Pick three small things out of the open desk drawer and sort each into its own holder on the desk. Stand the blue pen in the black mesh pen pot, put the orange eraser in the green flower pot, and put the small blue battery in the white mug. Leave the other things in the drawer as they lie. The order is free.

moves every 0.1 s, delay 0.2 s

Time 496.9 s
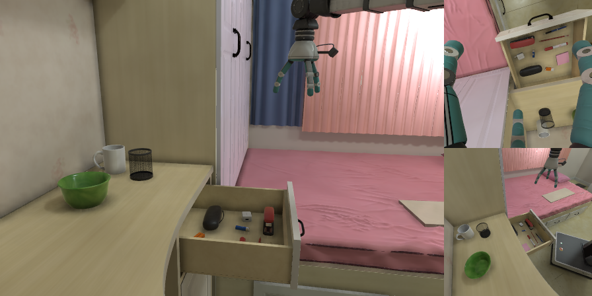C515 R564521502500600500419500442142t500418647i571541647m429541647e578459483

hold
R497500499500504502500t500504500i497498500m503498500
R492500499501510505500t500507500i494497500m506497500
R486499498501518508500t500510500i492495500m508495500
R480498497501524510500t500510500i491495500m509495500
R476497496500529512500t500508500i491495500m509495500
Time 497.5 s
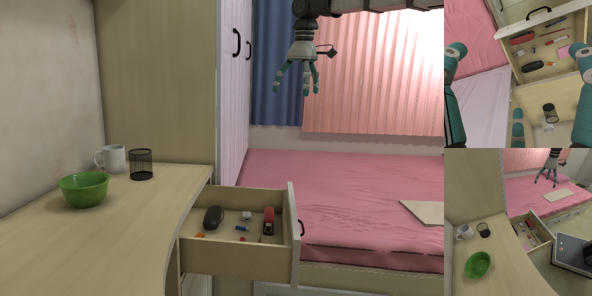C515 R561521502496600501414497450136t500424647i566538647m434538647e579459482

R474495495498533515500t500506500i491495500m509495500
R473493495496534516500t500505500i491495500m509495500
R472492495494534517500t500506500i491495500m509495500
R472491495492534517500t500507500i491495500m509495500
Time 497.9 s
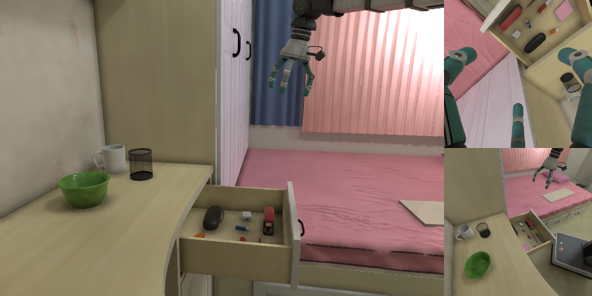C515 R551519500478597505403479492112t500435647i555532647m445532647e579459478

R473489495491533517500t500508500i491494500m509494500
R473487496489533518500t500508500i491494500m510494500
R473486495487532518500t500508500i490494500m510494500
R473486495486531518500t500508500i490494500m510495500
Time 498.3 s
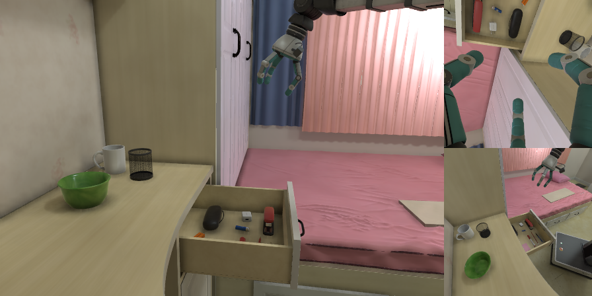C515 R538515498459591510419459541089t500444647i544525647m456525647e579459474

R473484496485530518500t500508500i490494500m510495500
R475485496484527518500t500508500i490494500m510494500
R479486496485523515500t500509499i490494499m510494499
R484489497488518512500t500510499i490494499m510494499
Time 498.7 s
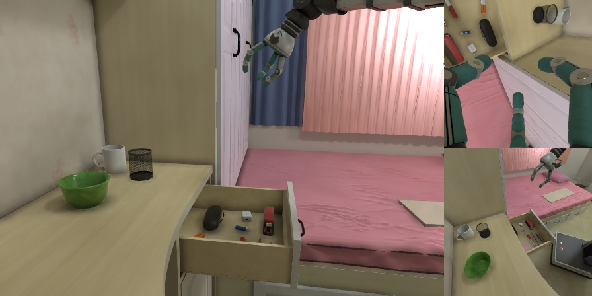C515 R526508497442580515458455579064t500454647i532518647m468519647e578459469

R489491498492512509500t500511500i495497500m505497500
R494495499495506505500t500511500i496498500m504497500
R497497500498502502500t500511500i497499500m503498500
Rt500501499i497499499
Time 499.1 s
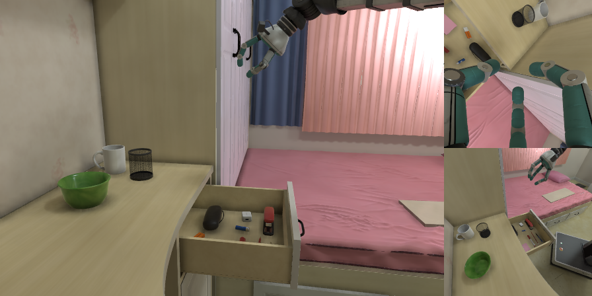C515 R520504496434573517485464592041t500467647i522512647m478513647e577459467

Rt500503498i492496497m508496497
Rt500501500i499500500m501500500
R501501500t500503501m499501501
R501505500e500504500
